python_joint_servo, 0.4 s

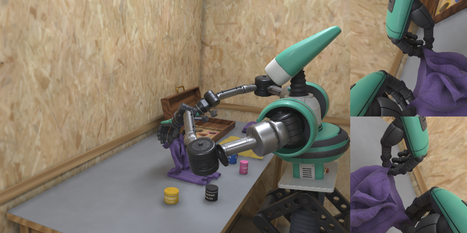R joints 106 44 -100 109 58 -48 33, 567 -53 155, 27 -8 -96, 71 68 15, 0, tips 16 44 122, 20 60 125, 3 58 125, -13 53 122, -27 55 110. L joints 75 45 -65 110 52 -63 16, 566 78 153, 26 8 -96, -72 68 -14, 0, tips 17 -44 122, 23 -60 126, 4 -58 125, -13 -53 122, -28 -54 109. Torso joints 224. Base. Camera -141 1411 690, 44 -86 -26, -89 -46 2
right.servo_j([1.849, 0.766, -1.744, 1.905, 1.013, -0.843, 0.568])
right.gripper.move(0.000)
right.move_thumb(0.016, 0.044, 0.122)
right.move_index(0.020, 0.060, 0.125)
right.move_middle(0.003, 0.058, 0.125)
right.move_ring(-0.013, 0.053, 0.122)
right.move_little(-0.027, 0.055, 0.110)
left.servo_j([1.315, 0.787, -1.136, 1.925, 0.903, -1.103, 0.284])
left.gripper.move(0.000)
left.move_thumb(0.017, -0.044, 0.122)
left.move_index(0.023, -0.060, 0.126)
left.move_middle(0.004, -0.058, 0.125)
left.move_ring(-0.013, -0.053, 0.122)
left.move_little(-0.028, -0.054, 0.109)
torso.move(0.224)
base.move(0.000, 0.000, 0.000)

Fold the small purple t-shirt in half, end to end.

right.servo_j([1.829, 0.818, -1.750, 2.031, 0.923, -0.880, 0.662])
right.move_thumb(0.019, 0.068, 0.109)
right.move_index(0.020, 0.041, 0.118)
right.move_middle(0.004, 0.047, 0.121)
right.move_ring(-0.013, 0.052, 0.122)
right.move_little(-0.027, 0.054, 0.110)
left.servo_j([1.283, 0.850, -1.158, 2.052, 0.852, -1.107, 0.367])
left.move_thumb(0.019, -0.067, 0.109)
left.move_index(0.020, -0.041, 0.118)
left.move_middle(0.004, -0.050, 0.121)
torso.move(0.225)
